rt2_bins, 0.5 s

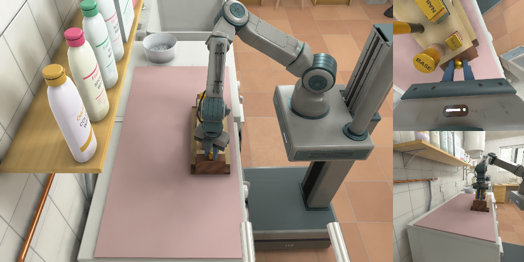R 465 236 119, 0 -1 -100, -87 49 -1, 21. Base. Camera 523 942 1038, -1 -66 -75, -100 2 -1

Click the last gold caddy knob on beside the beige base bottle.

0 128 128 119 128 128 128 227 128 128 128
